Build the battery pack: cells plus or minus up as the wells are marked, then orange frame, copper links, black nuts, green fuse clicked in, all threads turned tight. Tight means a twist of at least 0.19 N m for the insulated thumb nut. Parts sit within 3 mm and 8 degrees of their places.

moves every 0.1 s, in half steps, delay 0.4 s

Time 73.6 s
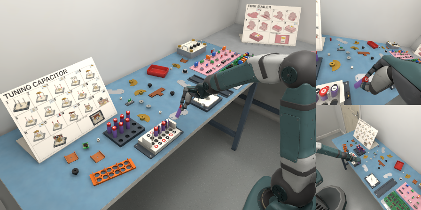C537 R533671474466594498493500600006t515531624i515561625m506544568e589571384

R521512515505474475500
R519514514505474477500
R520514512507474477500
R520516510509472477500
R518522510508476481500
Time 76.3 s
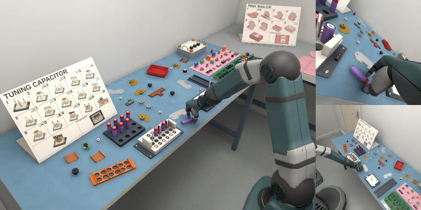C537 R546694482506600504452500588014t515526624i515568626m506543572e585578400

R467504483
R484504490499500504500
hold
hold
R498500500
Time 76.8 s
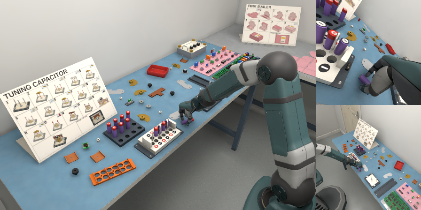C537 R537694477504600503448500586015t515526624i515568626m507544574e582578398

hold
Rt500504500i500494500
hold
Rt500504500i500494500
Rt500504500i501494500
Ri501494500
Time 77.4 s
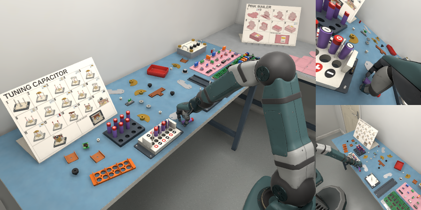C537 R535694476502600502448499586015t515526624i515568626m507544574e582579398

Rt500499500i500497499
Rt500501500i500497499m500500499
Rm500500498
R502496500
R502488500500496498500m500499498
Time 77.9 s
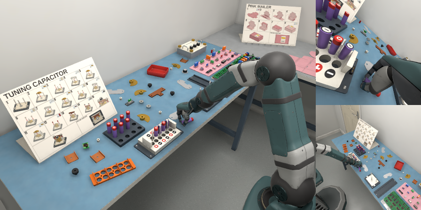C537 R535694476502600502449499586007t515531624i516561626m507544574e582579398

R503478503503492495500
R507466504504486491500
R513458507507484487500
R516456510509482486500
R516456510511480486500
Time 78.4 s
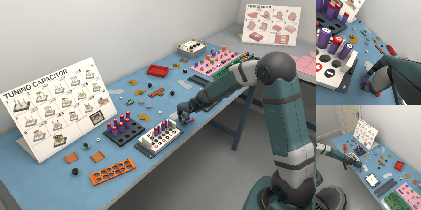C537 R535693476503600503448499585007t515529625i515560626m507544572e582578397

R514454509514478484500
R511456504513480486500
R508466502508484490500
R504480501506490493500
R500492502
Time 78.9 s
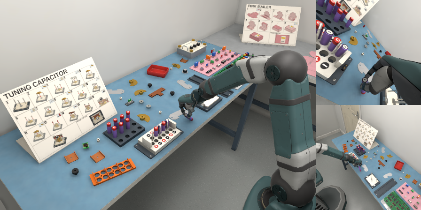C537 R538684478512599510437500577007t515529625i516560626m507543572e586575392

R500498500
hold
hold
R500490500505494497500
R498480498510486492500
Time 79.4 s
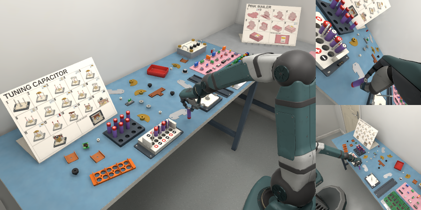C537 R540675479519596521426500567007t515529625i516560626m507543572e588572388

R499470496515480489500
R499464496517478487500
R497464495510486492500
R491466494500498500500
R479462485491508506500
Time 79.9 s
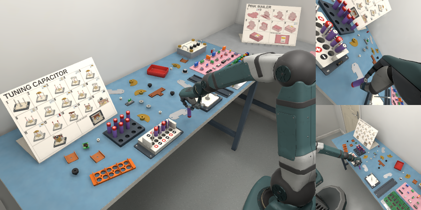C537 R541673479520595525423500563007t515529625i516560626m507543572e589572386

R463456472483512511500
R445468451481508512500
R429486438483504511500
R421496432485502511500
R417498429485500511500
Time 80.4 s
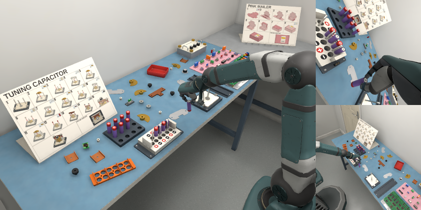C537 R538663477521593531418500557007t515529625i516560626m507543572e591570381

R417498427485500511500
R417498427485502511500
R417498427485502511500
R419498429485502511500
R431500438488502510500
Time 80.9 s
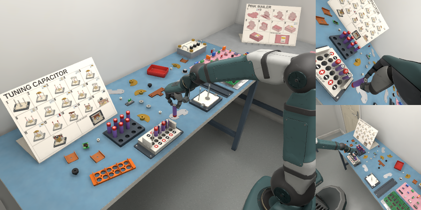C537 R520658461512598515420500560007t515529625i516560626m507543572e589569376

R449500452490502508500
R471500473
R488500489
hold
hold
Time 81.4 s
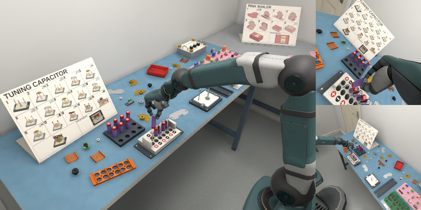C537 R500658444503600503421500561007t515529625i516560626m507543572e585570375

Rt501505498
Rt502509497i501494498m500500497
Ri501493498
Rt501508498i501491497m500500497
Rm500500497
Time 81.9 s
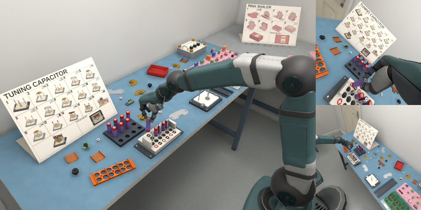C537 R495658439500600500421500562007t515529625i516560626m507543572e583570375

Rm500500497
R502500502i501492498m500500497
R506500509502502502500m500500497
R515504517502504502500
R521514525503506503500
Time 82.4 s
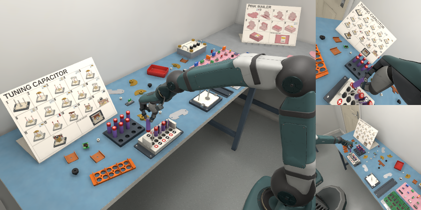C537 R495658439500600500421500562005t516531624i516560626m507543568e583570375

R522530529503506503500m500501498
R514552521
R506572509
R502568502
R502548500500500500500t500502500i501497499
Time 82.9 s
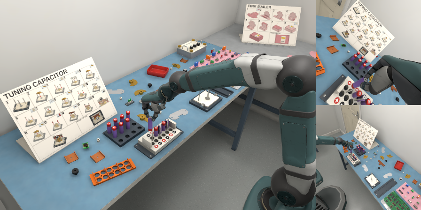C537 R498660443499600502423498564005t516531624i516560626m507544564e584570375

R502532498t499498502i500501502m499499512
R502518498t499498502
R500506500t499501501i499499501
Rt500504501i500497500
R500500500
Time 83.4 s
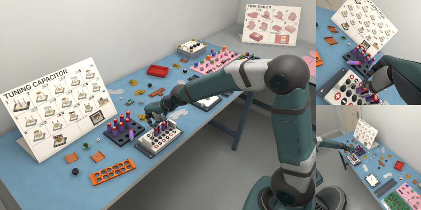C537 R499674446498600503424497565000t516538622i517552624m507545563e579572380

Rt500505500
Rt500504499i501496499
Rt500508497i501492497m500500497
Rt500504498i501494498
Rm500500497
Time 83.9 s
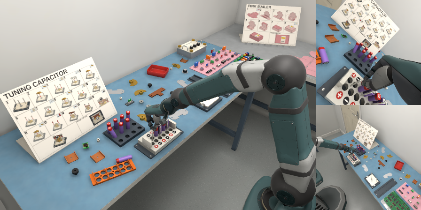C537 R500677445498600503424497565000t515539625i516552626m506544574e578573381

Rm500500497
Ri501496499
R500494500t500501499i500499499
R498484498t500494500i499507501m500500502
R493478492495506503500t500488500i498516501m500500504
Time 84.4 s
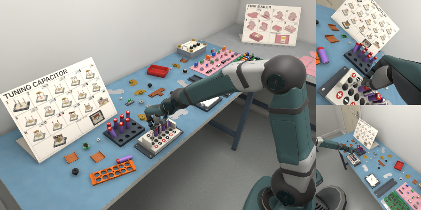C537 R500677445498600503424497565000t515540624i517551625m506544572e578573381

R489476485492512509500t500488500i499513500m500500505
R481482475487516512500i499513499m500500503
R475492466482520517500i499507499
R470498461482524519500
R470500459481524521500
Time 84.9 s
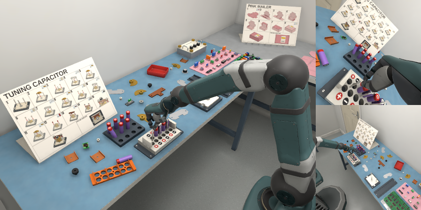C537 R499674445498600502424497565000t515536624i517552626m506544571e579572380

R468500456483524523500
R468502456482522525500
R467504454482520525500
R469506454482518525500
R473518462487514522500
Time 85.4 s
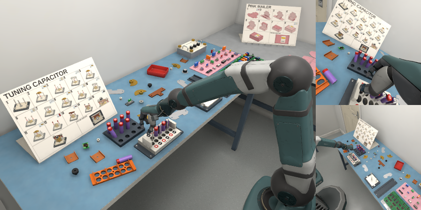C537 R492671435481597488440498580015t515526624i515568625m506544574e580571377

R478536469490510518500
R486554481
R493566492499502504500
R498558498500500502500
R500540500
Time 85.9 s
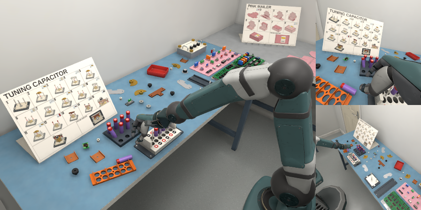C537 R483673424457588480456499590015t515526624i515568625m506544574e578571375

R502520500
hold
hold
R498502500504492493500
R494506499507486485500
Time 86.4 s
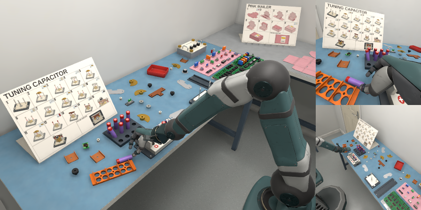C537 R480687421452585479458499591015t515526624i515568625m506544574e569576379

R492510500510480480500
R492512500513476478500
R494514499512480484500
R496518499506488491500
R498516500
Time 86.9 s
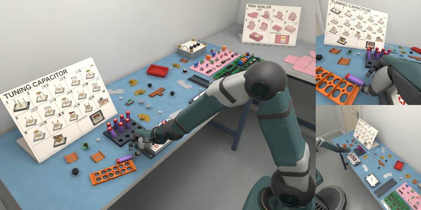C537 R480688421456587479454499589015t515526624i515568625m506544574e568577380

R498512500500502502500
R498508498494510511500
R497504495488520518500
R495502495488522520500
R497502497490518518500
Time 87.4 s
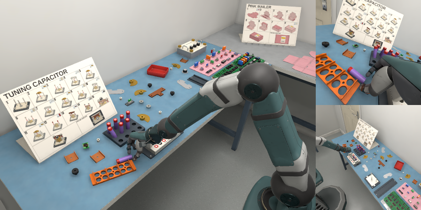C537 R479693421473594480441499581015t515526624i515568625m506544574e564579381

R498504500493512513500
R502504500
hold
hold
hold
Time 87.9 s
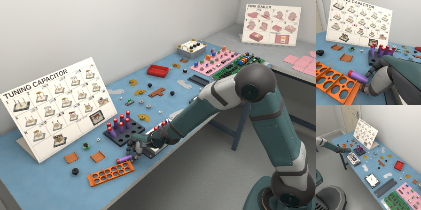C537 R478694420456587478453499588015t515526624i515568625m506544574e563580382

R500500500t499500500
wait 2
Rt499504500i500495500
Rt500504500
Ri500495500
Rt500504500i501495500
Ri501495500
Rt500504500i501494500
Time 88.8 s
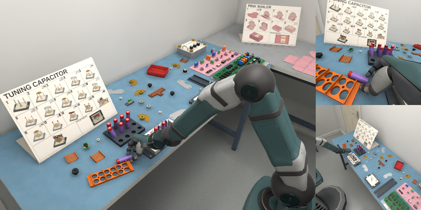C537 R478694420454586478455499589012t515528624i515566626m506544574e563580382

Rt500501500i500497499m500500499
Rt500501499m500500498
R500496500500498498500m500500497
R498488500501496496500
R494476499503494495500
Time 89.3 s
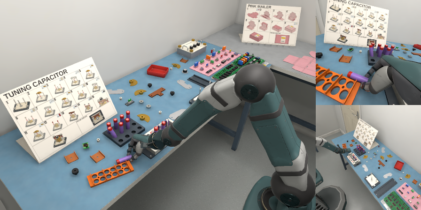C537 R478694420454586478455499589006t516531625i516560626m506544574e563580382

R489464496504490491500
R483456492507486487500
R478454489509480486500
R476454489510478484500
R480454490512476484500
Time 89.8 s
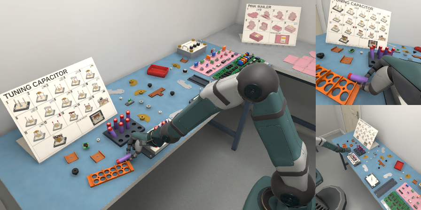C537 R477691420458588478452499588007t516530624i516560625m506544572e564579381

R485456493511478486500
R491464494508484490500
R495478497505490495500
R498490500
hold
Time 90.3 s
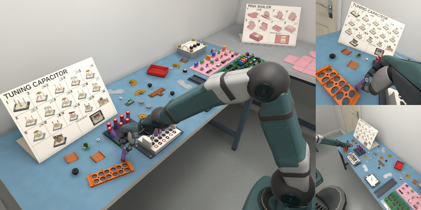C537 R473679418475595480436500577007t516530624i516560625m506544572e568576377

hold
hold
R500490500495508503500
R502478500490514508500
R504470501489520514500
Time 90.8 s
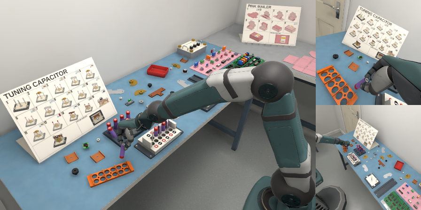C537 R472675417479596481431499573007t516530624i516560625m506544572e570575376

R506466501488522516500
R505464505
R509464508500500498500
R518460520509490488500
R532456533516482481500
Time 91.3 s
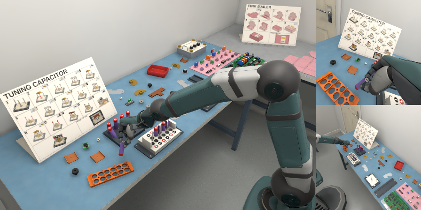C537 R472670417470593478440500580007t516530624i516560625m506544572e572573375

R547470547519480478500
R555486557519480478500
R558496562521478478500
R559498558521478480500
R551498550518482483500
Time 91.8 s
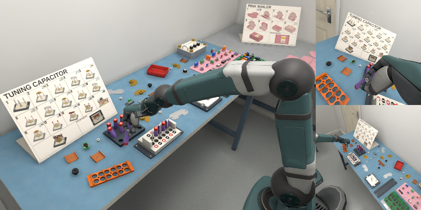C537 R478659423478596483436499577007t516530624i516560625m506544572e578571373

R539500539513486486500
R522500523508492493500
hold
hold
hold
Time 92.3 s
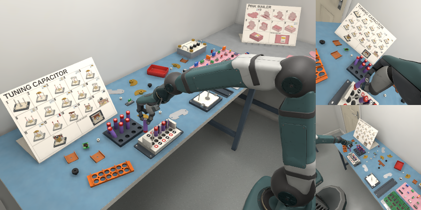C537 R493658438498600498423500564007t516530624i516560625m506544572e583570374

Rt500505499i500498499m500500499
Rm500500498
Ri500497499m500500497
Rt501504499
hold
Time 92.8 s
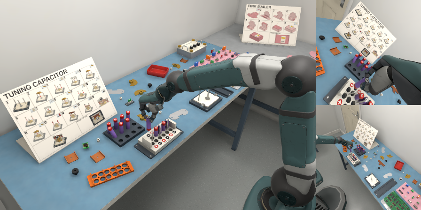C537 R495658440500600500422500562007t516530624i516560625m506544572e583570375

hold
R508500510500504500500
R518502520500506500500
R519506525500506500500
R516514522500506500500
R510540512
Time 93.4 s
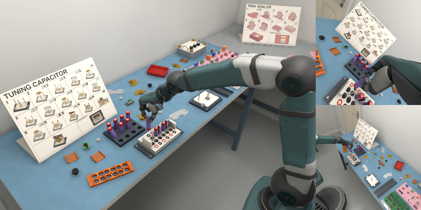C537 R495658440500600500422500562006t516531624i516560625m506544569e583570375

R503566505
R500572502
R502564500
R502546500
R502534500
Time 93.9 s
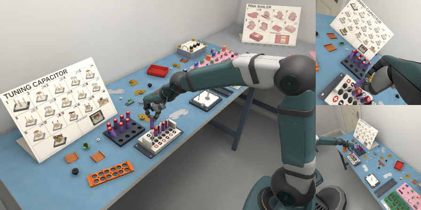C537 R499663444500600500425500566006t516531624i516560625m506544569e583570377

R502524500
R502518500500502500500
hold
R500502500
R500500500500500500500
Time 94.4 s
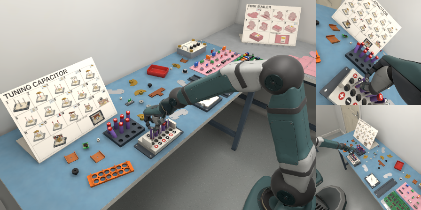C537 R499677444500600500425500566006t516531624i516560625m506544569e577573382

hold
Rt499503499i500497499
Rt500501500i500499500
Rt500499500i500501500
Rt501497500i500503500
Rt501496500i500504500
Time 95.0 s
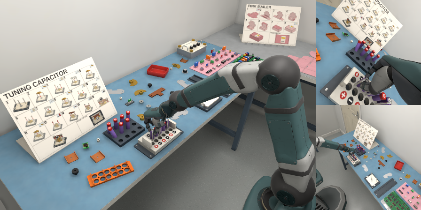C537 R499681445499600500425500566006t516531624i516560625m506544569e576574383

Rt500497500
Rt500499500i500504500m500500501
Rt499501500m500500502
R500498500t499500500
R500488500m500500502
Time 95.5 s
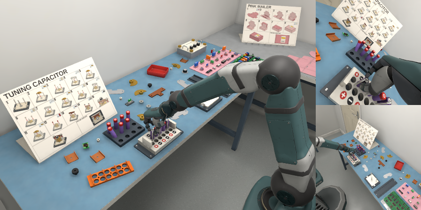C537 R499680445499600500425500566011t516527624i516564625m506544569e576574383

R498476500i499500500m500500502
R489462502498498498500m500500502
R475456503497494495500m500500502
R448466503496488491500m500500502
R425480504495484487500m500500502
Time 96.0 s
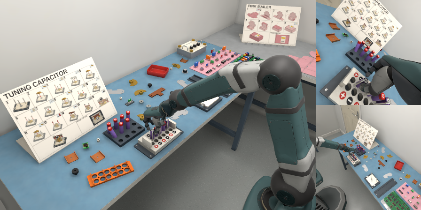C537 R499679445500600500425500566013t516527624i516567625m506544571e576574382

R409494505495480485500
R403500504496478483500
R401502503496476481500
R399502503496476481500
R401502503497474483500
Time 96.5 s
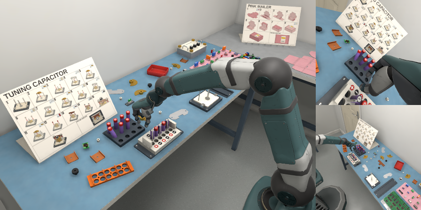C537 R486670446508600497419509559013t515527624i515567625m506543574e572576384

R407502503499474485500
R424508502501478488500
R445516500500482492500
R469518500501490496500
R488514499
